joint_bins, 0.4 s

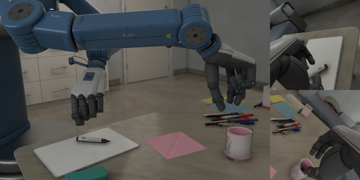R joints 52 35 -37 55 81 -58 -52, 944 -385 656, 16 6 -99, 68 72 15, 35, tips 21 39 177, 34 94 178, 9 94 178, -14 57 93, -30 56 84. L joints 52 -2 -88 85 54 -52 -5, 477 -354 546, 0 -1 -100, 0 100 -1, 19, tips 24 -39 154, 24 -95 157, 8 -62 105, -14 -58 94, -31 -55 84. Torso joints 212. Camera 825 -1174 898, -19 95 -26, 98 20 -2

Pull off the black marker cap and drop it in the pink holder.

108 156 129 185 126 130 162 82 128 124 128 128 131 128 128 131 128 128 128 128 128 128 128 136 148 132 168 128 113 146 47 128 132 128 128 125 128 128 128 128 128 128 128 128 128 128 128
